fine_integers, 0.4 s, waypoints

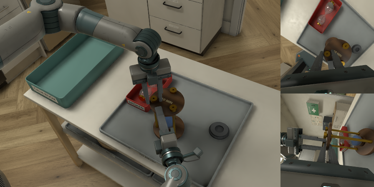R 611 166 183, 37 93 0, -1 0 -100, 10. L 622 214 203, 0 0 -100, 93 -36 0, 35. Base. Camera 309 -376 1015, 27 60 -76, 84 -52 -11
61141,16610,18348,-15483,2975,-2886,1042,62230,21364,20322,25929,17715,-15,3533,0,0,0

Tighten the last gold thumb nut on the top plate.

61155,16625,18272,-15480,2826,-2892,0,62198,21323,20354,12886,28636,-39,3533,36,-32,-4
